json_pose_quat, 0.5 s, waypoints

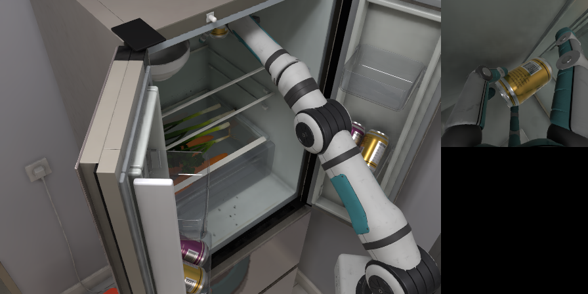R 542 -742 1535, 15 -84 -52, 91 32 -26, 110, tips 0 -34 150, 99 -32 140, 61 84 140, -30 41 149, -46 -15 147. Camera 379 503 2224, 9 -69 -72, -99 -13 0
{"arm": {"position": [0.542, -0.742, 1.535], "rotation": [0.324, 0.449, 0.747, -0.370], "gripper": 0.110, "thumb": [0.000, -0.034, 0.150], "index": [0.099, -0.032, 0.140], "middle": [0.061, 0.084, 0.140], "ring": [-0.030, 0.041, 0.149], "little": [-0.046, -0.015, 0.147]}}

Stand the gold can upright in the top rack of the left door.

{"arm": {"gripper": 0.096, "thumb": [0.000, -0.011, 0.147], "index": [0.107, -0.035, 0.133], "middle": [0.066, 0.091, 0.133], "ring": [-0.021, 0.028, 0.147], "little": [-0.045, -0.015, 0.147]}}
